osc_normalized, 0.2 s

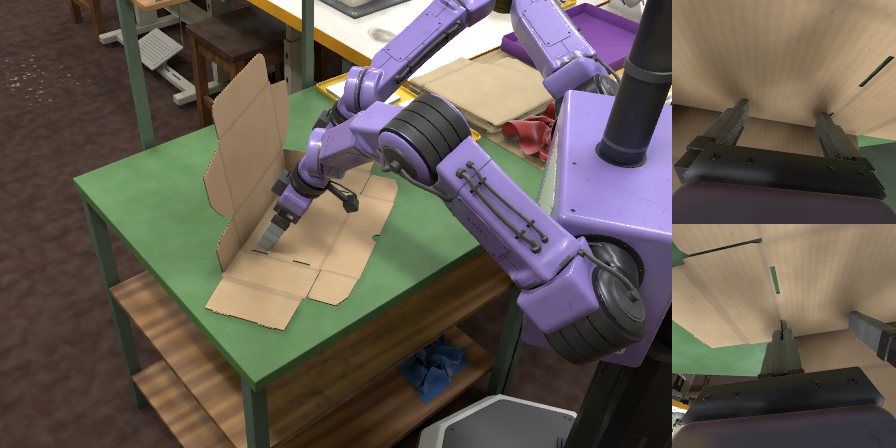R 547 -216 52, 43 -3 -90, 5 100 0, 3. L 578 -55 20, 47 -2 -88, 4 100 0, 94. Base. Camera 225 894 884, 19 -74 -65, -96 -26 3

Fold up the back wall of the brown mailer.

[0.000, 0.000, 0.000, 0.004, 0.007, -0.004, 1.00, -0.009, -0.001, 0.131, -0.001, 0.000, -0.014, -0.15, 0.000, 0.000, 0.000]
